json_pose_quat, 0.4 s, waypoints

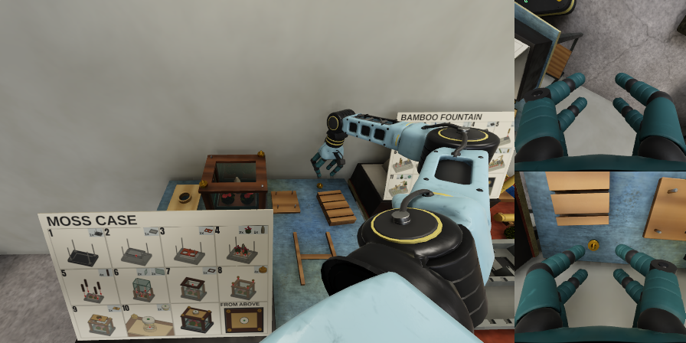R 379 -608 124, 0 0 -100, 53 85 0, 36, tips 18 -26 131, 19 26 131, -19 26 131, -19 -25 131. L 443 392 253, 1 0 -100, 10 100 0, 36, tips 19 26 131, 19 -26 131, -19 -26 131, -19 26 131. Base. Head -39 44. Camera 116 -52 655, 56 -45 -70, -62 -78 0
{"right": {"position": [0.379, -0.608, 0.124], "rotation": [0.000, 0.276, 0.961, 0.002], "gripper": 0.036, "thumb": [0.018, -0.026, 0.131], "index": [0.019, 0.026, 0.131], "middle": [-0.019, 0.026, 0.131], "ring": [-0.019, -0.025, 0.131]}, "left": {"position": [0.443, 0.392, 0.253], "rotation": [0.003, 0.049, 0.999, 0.000], "gripper": 0.036, "thumb": [0.019, 0.026, 0.131], "index": [0.019, -0.026, 0.131], "middle": [-0.019, -0.026, 0.131], "ring": [-0.019, 0.026, 0.131]}, "base": [0.000, 0.000, 0.000], "head": [-0.675, 0.769]}

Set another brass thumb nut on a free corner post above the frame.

{"right": {"position": [0.368, -0.622, 0.081], "rotation": [0.001, 0.243, 0.970, -0.002], "index": [0.019, 0.025, 0.131], "ring": [-0.019, -0.026, 0.131]}, "left": {"position": [0.444, 0.392, 0.252], "ring": [-0.019, 0.025, 0.131]}}
